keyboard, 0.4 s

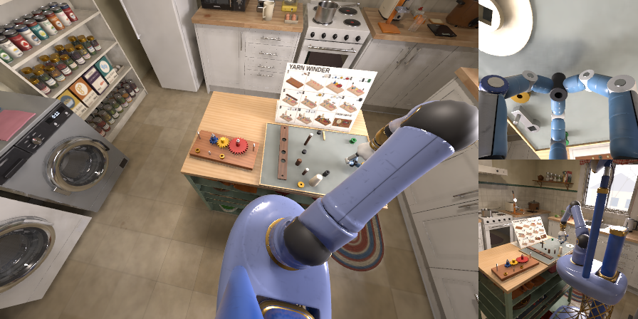R 551 676 364, 0 100 0, -57 0 82, 14, tips 0 -15 132, 14 8 132, -12 7 132. Base. Camera 712, 0 87 50, 100 0 0

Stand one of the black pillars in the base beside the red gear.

> a78 r38 w13 q2 x14
